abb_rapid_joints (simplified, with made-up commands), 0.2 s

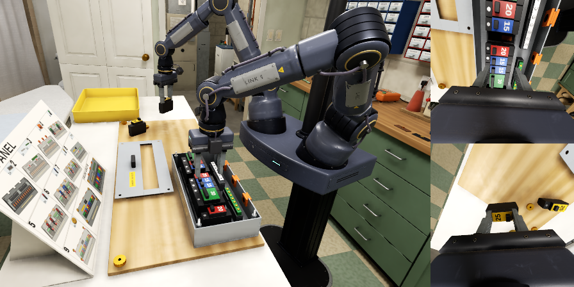R joints 10 23 -42 95 2 52 14, 359 -516 137, 0 0 -100, 89 46 0, 43. L joints 6 43 34 98 -48 63 130, 467 86 125, 0 0 -100, -98 21 0, 54. Torso joints 576. Base. Camera 792 627 532, -47 -75 -45, -86 51 6
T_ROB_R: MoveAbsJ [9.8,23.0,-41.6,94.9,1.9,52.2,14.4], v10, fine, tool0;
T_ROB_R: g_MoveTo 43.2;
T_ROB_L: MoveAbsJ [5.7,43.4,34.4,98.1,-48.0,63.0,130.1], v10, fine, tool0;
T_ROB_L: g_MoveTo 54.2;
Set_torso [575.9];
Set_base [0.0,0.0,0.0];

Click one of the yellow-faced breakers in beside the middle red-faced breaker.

T_ROB_R: MoveAbsJ [-0.1,17.6,-44.2,97.4,-3.4,56.2,25.1], v300, fine, tool0;
T_ROB_R: g_MoveTo 33.7;
T_ROB_L: MoveAbsJ [11.9,34.7,35.8,105.6,-44.9,61.8,132.1], v300, fine, tool0;
T_ROB_L: g_MoveTo 50.2;
